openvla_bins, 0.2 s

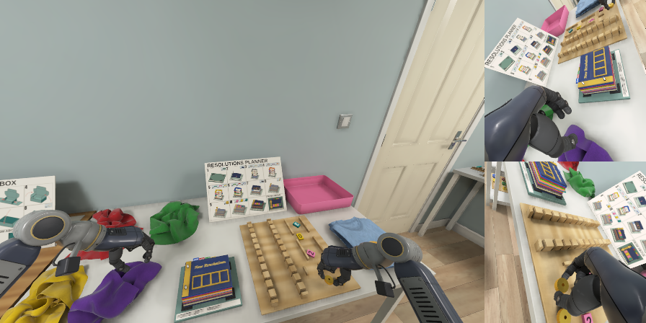R 287 386 532, 0 91 41, -84 -22 50, 11, tips 15 29 124, 15 66 125, 7 44 66, -10 41 58, -21 40 53. L -309 294 472, 0 91 41, -74 27 -61, 34, tips 15 -22 124, 24 -71 126, 6 -71 125, -10 -40 66, -21 -39 60. Base. Head -12 24. Camera 615, 0 -91 -41

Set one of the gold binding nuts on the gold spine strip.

109 109 118 128 122 125 0 128 128 128 128 128 128 128 128 127 128 129 127 128 128 128 128 128 128 128 128 128 90 128 128 128 128 128 128 128 128 128 128 128 128 128 128 128 128 128 128 128 128
